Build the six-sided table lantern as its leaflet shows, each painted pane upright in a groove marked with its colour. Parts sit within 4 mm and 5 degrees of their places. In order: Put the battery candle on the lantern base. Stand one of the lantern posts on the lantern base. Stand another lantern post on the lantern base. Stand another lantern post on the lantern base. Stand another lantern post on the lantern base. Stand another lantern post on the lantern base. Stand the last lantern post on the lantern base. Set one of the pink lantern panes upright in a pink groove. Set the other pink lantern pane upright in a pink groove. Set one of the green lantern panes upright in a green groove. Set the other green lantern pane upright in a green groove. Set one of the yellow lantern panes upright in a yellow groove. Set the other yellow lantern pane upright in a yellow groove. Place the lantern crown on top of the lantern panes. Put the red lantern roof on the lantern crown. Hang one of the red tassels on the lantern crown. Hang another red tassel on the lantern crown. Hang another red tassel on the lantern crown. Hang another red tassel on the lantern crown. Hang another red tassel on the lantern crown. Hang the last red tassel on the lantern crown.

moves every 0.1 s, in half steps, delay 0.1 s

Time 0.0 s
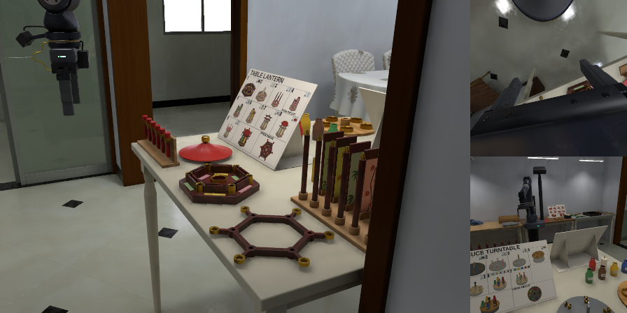C519 R410552476500600500476500597110e337450473

hold
B500501499
B500503498
B499507496
B498511494
B498514492
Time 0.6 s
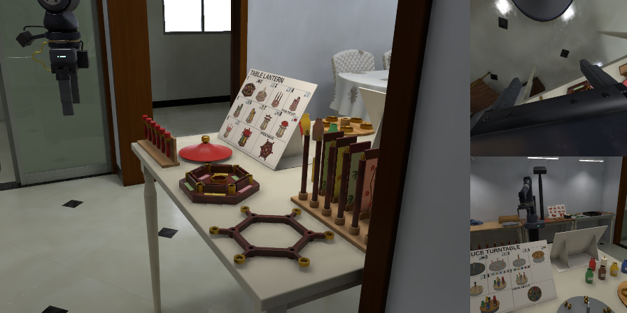C519 R409552478500600500477500597110e336450475

B498517490
R500500500 B498521488
B497524486
B497527484
B497530483
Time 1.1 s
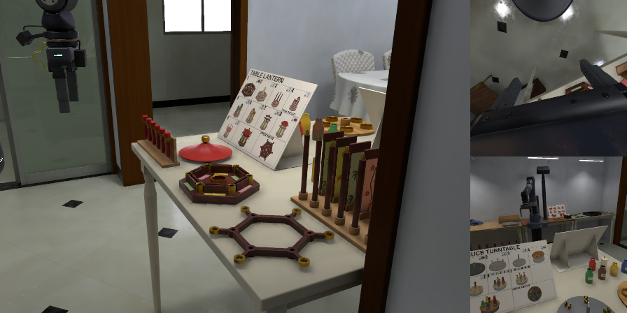C519 R406552484500600500482500598110e333450485

B496534480
B496538478
B496541477
B496543475
B495546473
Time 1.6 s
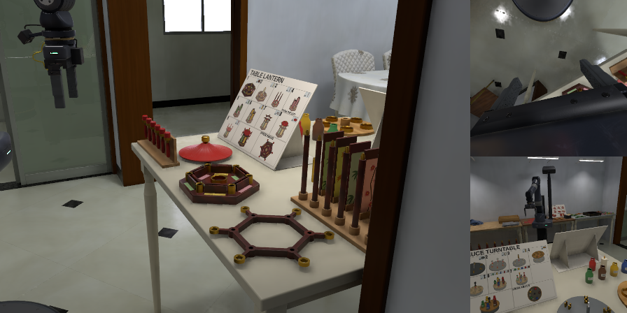C519 R400552496500600500490500600110e327450503

B495549472
B495551471
B495553469
B495556467
B494558466
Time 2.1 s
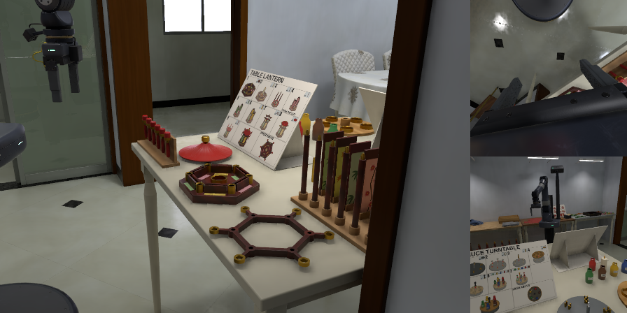C519 R394552511500600500500500600110e323450523

B494561464
B494562464
B494565463
B494567462
B494568460
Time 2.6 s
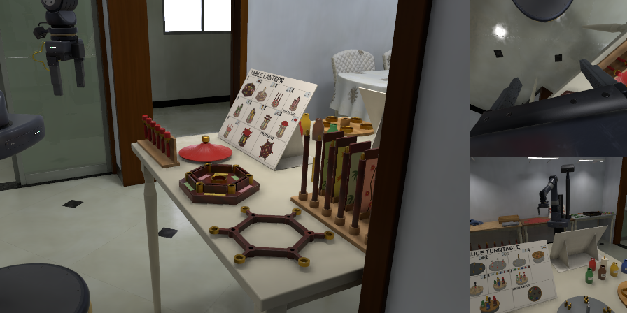C519 R389552534500600500516500599110e321450560

B494570459
B494571459
B494572458
B493572458
B493574457
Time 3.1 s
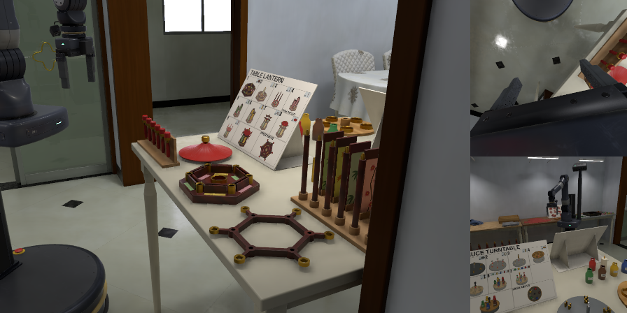C519 R387552559500600500531500595110e324450594

B494575457
B494576456
B493576456
B493575457
B494576456
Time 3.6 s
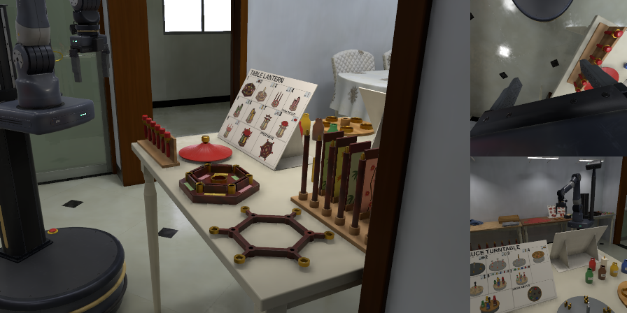C519 R389552585500600500547500589110e333450631

B494575456
B493576456
B493575456
B494574457
B494574457
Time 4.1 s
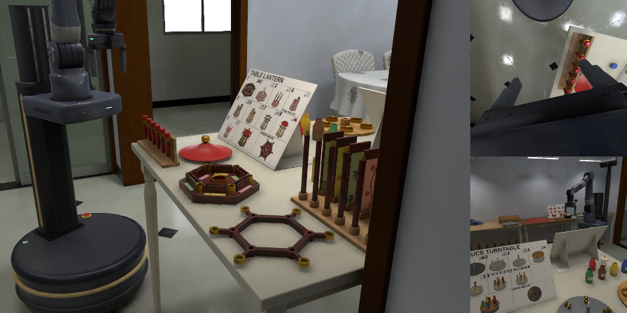C519 R396552610500600500561500580110e348450664

B494573458
B494571459
B493571459
B493568460
B494568460
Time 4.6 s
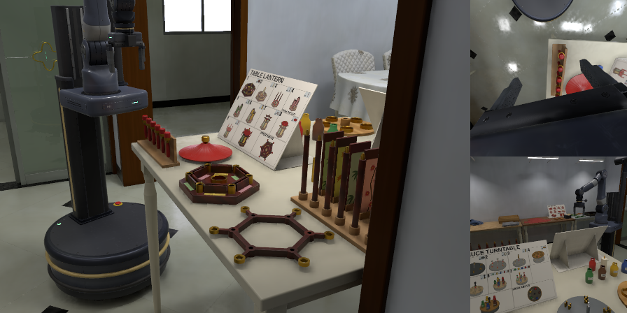C519 R405552630500600500571500570110e363450688

B494566462
B494563464
B494563464
B495560465
B495558466
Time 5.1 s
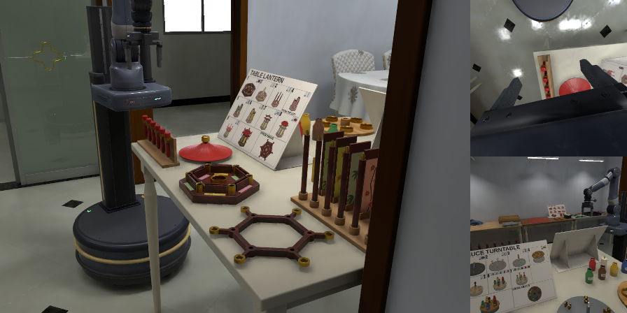C519 R417552649500600500581500559110e384450713

B495556467
B495553469
B495549471
B495547473
B495545474
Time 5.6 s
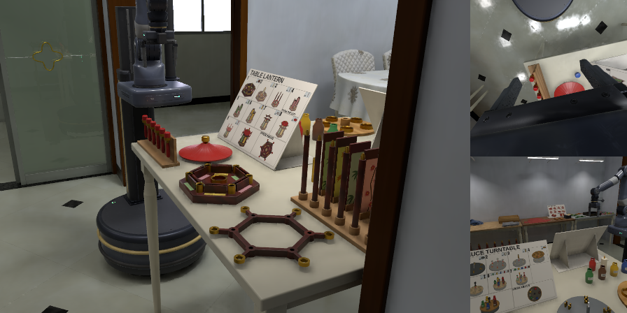C519 R430552664500600500588500548110e407450734

B495543475
B496539477
B496536479
B497532482
B497529483
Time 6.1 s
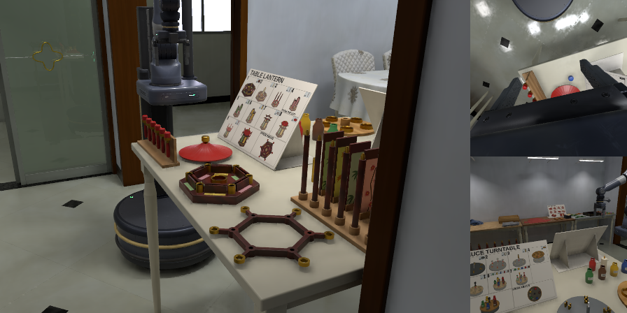C519 R438552673500600500591500541110e420450743

B497526485
B497523487
B498520489
B498517490
B498513492
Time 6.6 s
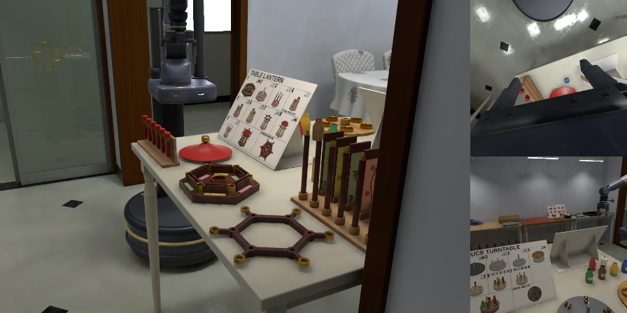C519 R445552678500600500593500537110e431450750

B499509494
B499506497
hold
hold
hold
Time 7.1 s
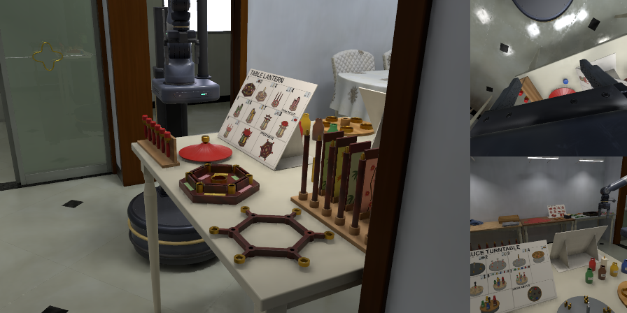C519 R446552680500600500594500535110e434450752

hold
hold
R508494499500502500500
R520488496500504500497
R541482492500508500500
R561480489500514500491
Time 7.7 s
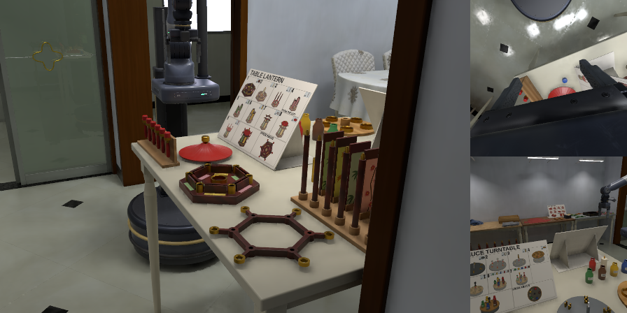C519 R451549679500600500595500532107e435450751

R581478485500518500500
R592478481500520498489
R600480480500520498500
R600480482500522500487
R600482482500522498500
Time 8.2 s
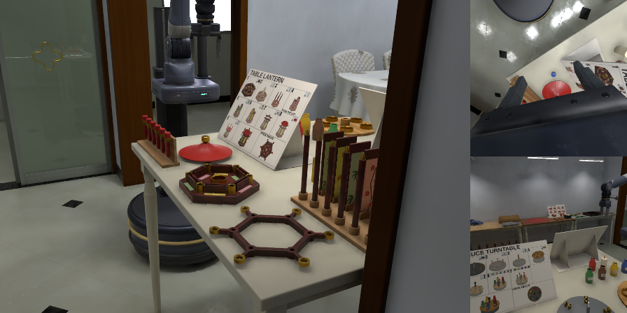C519 R473544675499600500599501516085e440451746

R600486480500522498489
R598490480500522498500
R600490480500522498495
R600492482500522498500
R600496482500522498500
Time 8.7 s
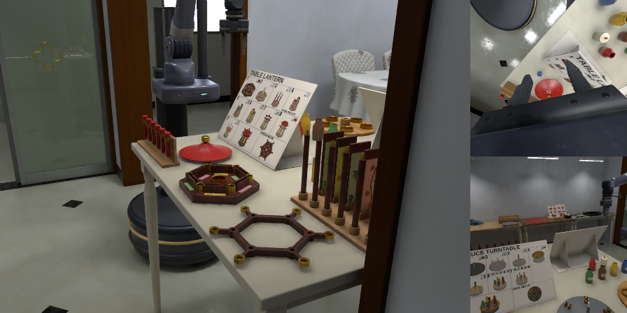C519 R504541669500600500600500492064e455457733

R600500480500520498500
R598504480500520498500
R598510482500522500500
R598516482500522500500
R594526481500520498500
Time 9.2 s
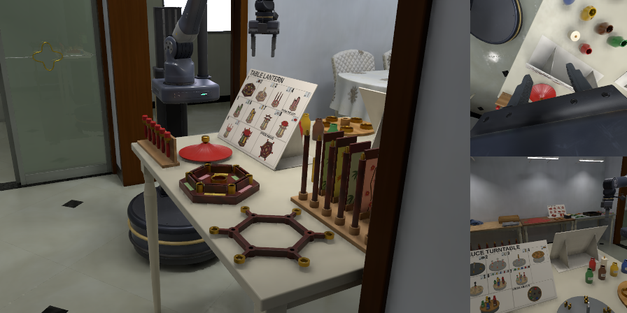C519 R530543664499600500596501474064e469467724

R588536482500520498500
R579552486500518498500
R565566488500514498500
R543580492500508498500
R521590494498504498500
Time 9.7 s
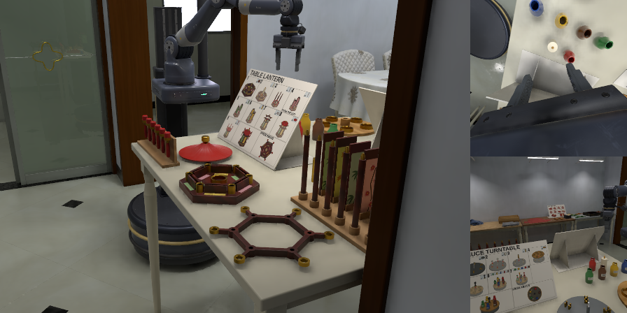C519 R552560660499600501591501458064e489488714

R506594499
R500594502
R496580501
R496564501
R496542501
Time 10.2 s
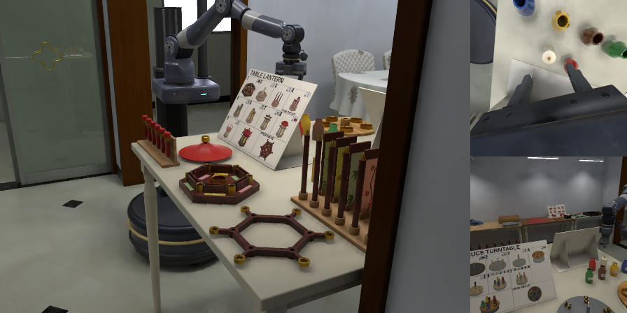C519 R553583659500600500591500458064e492495711

R498524500
R498510500
hold
hold
hold
hold
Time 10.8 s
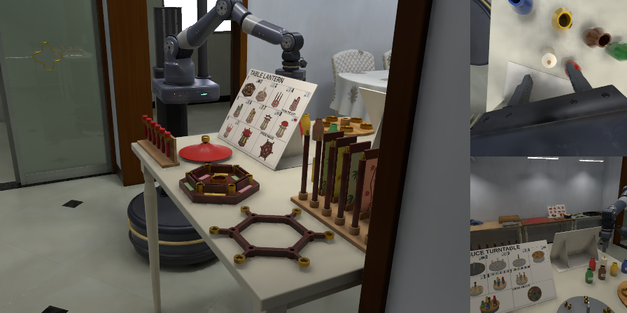C519 R553587659500600500591500458064e493497711

R496496503
hold
R496496503
hold
hold
hold
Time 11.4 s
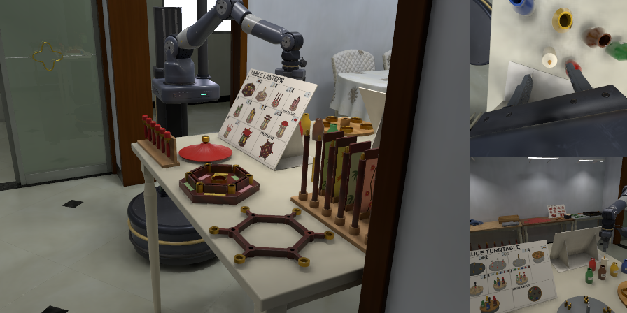C519 R553586659500600500591500458064e493496711

R498508500
R498520500
R498540500502500500500
R500556500
R502566498
R500568500
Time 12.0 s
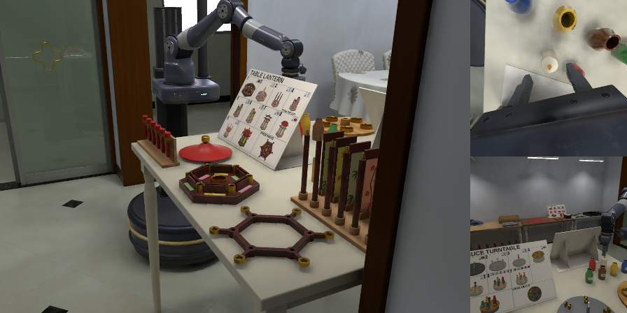C519 R553597659500600501591500458064e495503709

R498562500
R498552500
R498536500
R498522500
hold
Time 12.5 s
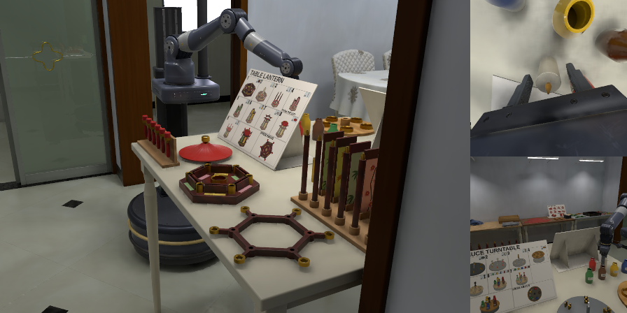C519 R554611659500600501591500458064e497510707

hold
R498496500500502500464
hold
hold
hold
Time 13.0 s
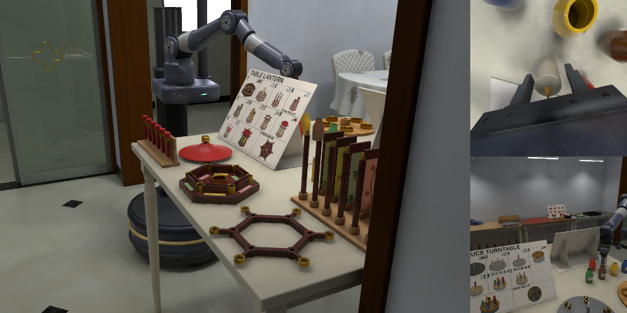C519 R553612659500600501590501457055e498511707

hold
hold
hold
hold
R498488502
R498472502
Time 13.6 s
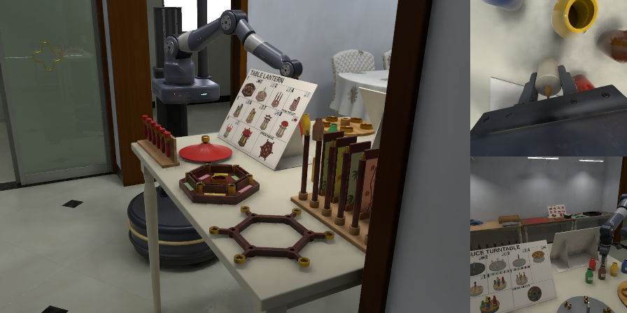C519 R553612659500600501590501457037e498511707

R498446500
R496424501
R496406501
R496396503
R498392502
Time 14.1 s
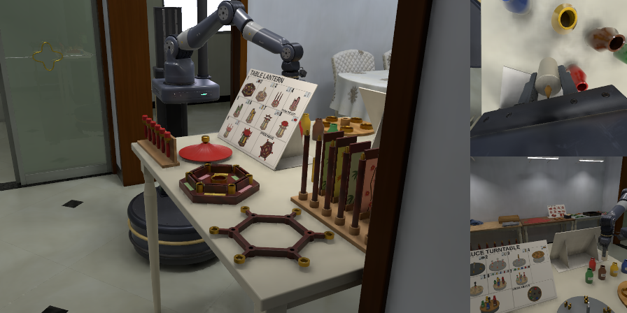C519 R553590659500600500590500457037e494499710

R498392500
R498392500
R494394503
R483396509502498500500
R469400518
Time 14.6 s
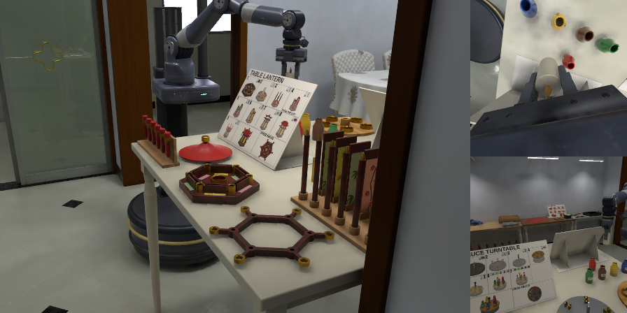C519 R552561660500600501590500457037e489488714

R452410527500498500500
R437422536500496500500
R424436542500496500500
R417448546500496500500
R413460548500496502500
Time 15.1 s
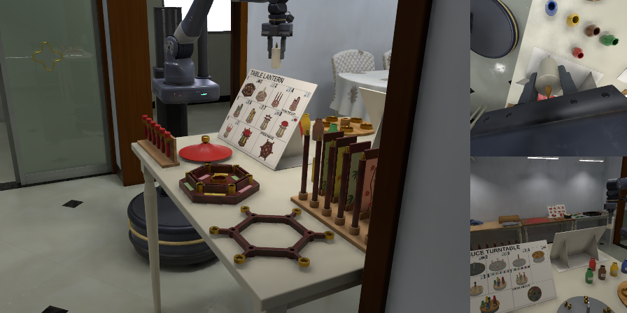C519 R538543668501600501592500460037e477472723

R408468551500494502500
R408478553
R406484554500496500500
R406492554500494500500
R406498552502494502500
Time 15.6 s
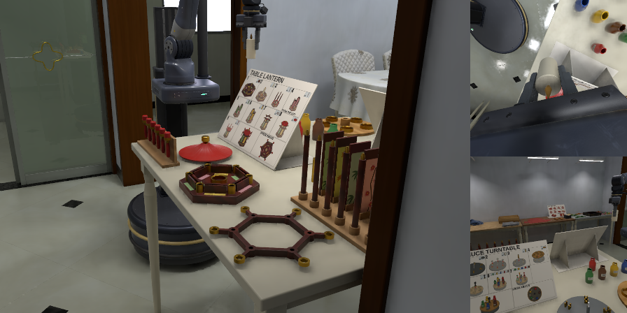C519 R511537683501600500594499465037e453454742

R406504552502494502500
R412508551
R426514542500496500500
R443518531
R463518521500498502500
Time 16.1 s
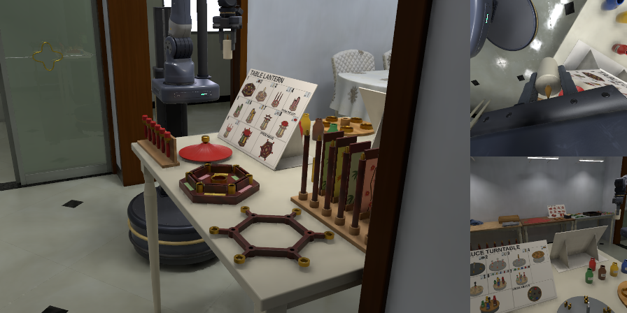C519 R489540695501600501595500469037e439450756

R479514510
R492508503
hold
hold
hold
hold
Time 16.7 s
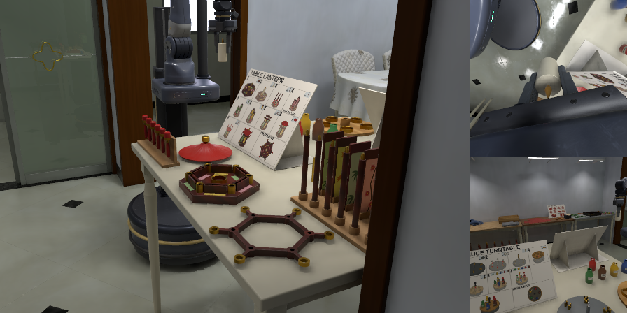C519 R487542697500600501595501469037e438450757

hold
R498500498
hold
R500500500
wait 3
B500497502
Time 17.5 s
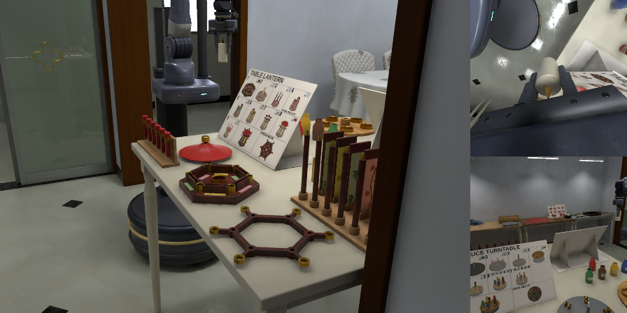C519 R487542697500600501595501469037e438450756

B500492506
B500487510
B501482513
B501476517
B502470522
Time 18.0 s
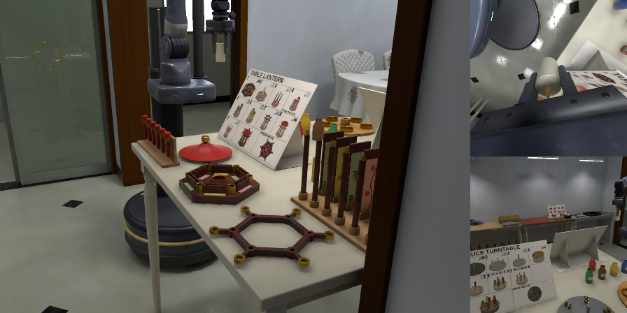C519 R483542696500600501596501473037e431450754

B502465526
B502461529
B502456532
B503452535
B503448539
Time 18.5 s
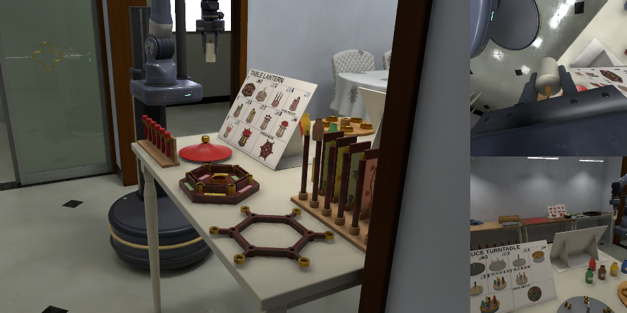C519 R472542694500600501599501484037e414450745

R498500498 B504445542
B504441543
B504437546
B504434549
B505433550
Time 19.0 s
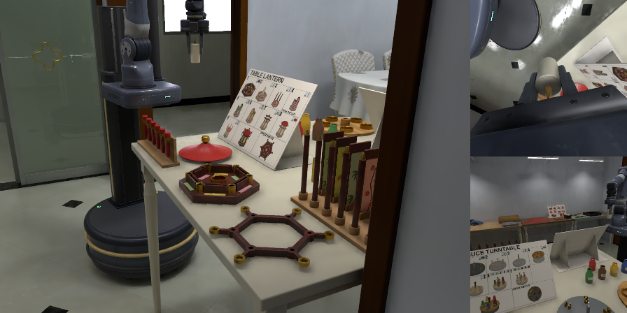C519 R457542688499600501600501499037e395450732

B505430552
B505429552
B506428553
B506427554
B506427554
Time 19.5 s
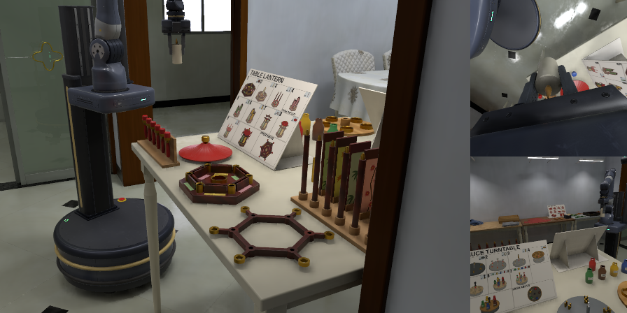C519 R440542678499600501598501519037e370450709

B506426555
B505427554
B505429553
B505429553
B505431551
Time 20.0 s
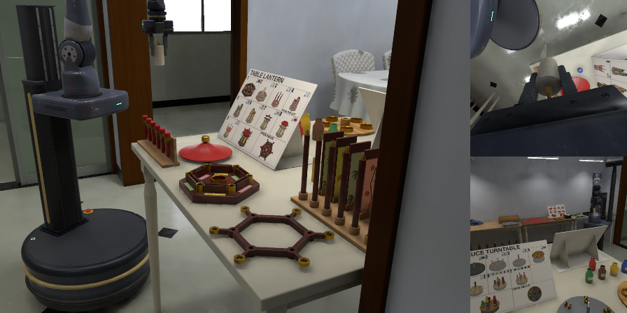C519 R424542662499600500591501541037e347450674

B505433549
B505436547
B504438546
B504441544
B503446540
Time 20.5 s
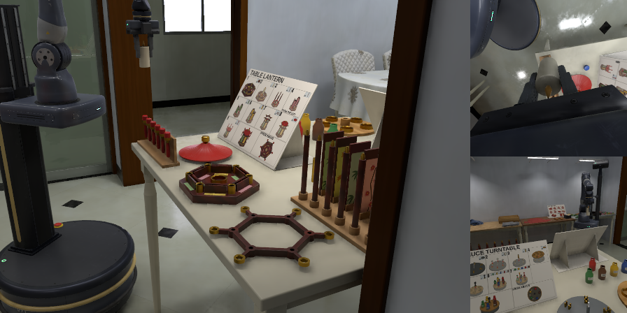C519 R413542647499600500582500557037e336450645

B503449537
B503453535
B503458531
B502462528
B501467525
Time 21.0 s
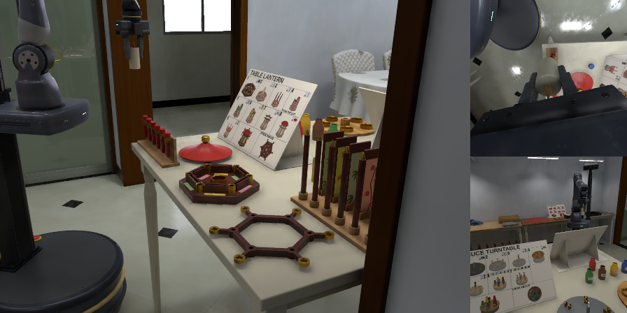C519 R408542636499600500575501567037e331450623

B501473520
B501478517
B501483513
B501488508
B500494504
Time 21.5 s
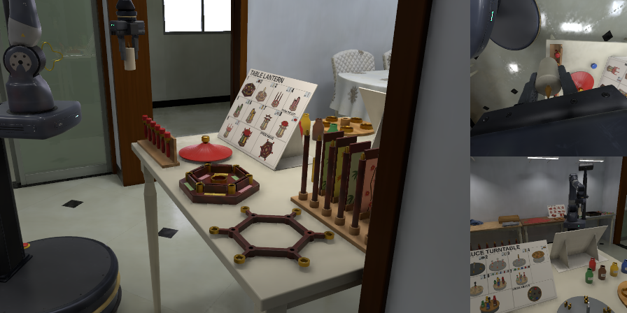C519 R406542631499600500571500571037e330450615

hold
hold
hold
hold
hold
B502497501
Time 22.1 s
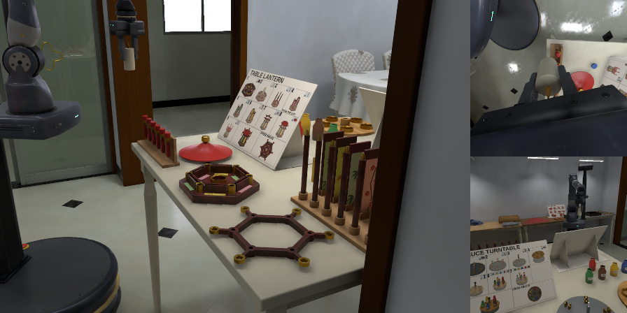C519 R406542630499600500570501571037e330450613

B505493502
B508487503
B511482504
B515477506
B518473507
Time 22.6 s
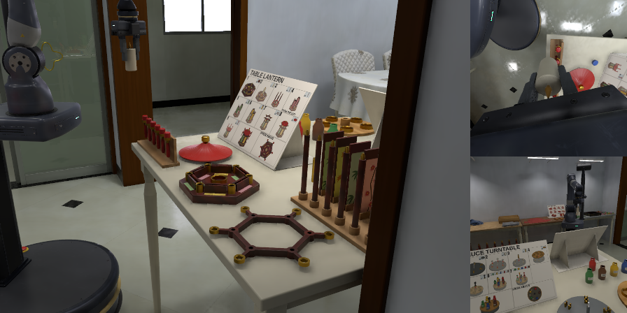C519 R409542625499600500570501572037e333450608

B521468508
B523463509
B526459510
B529455511
B531452512
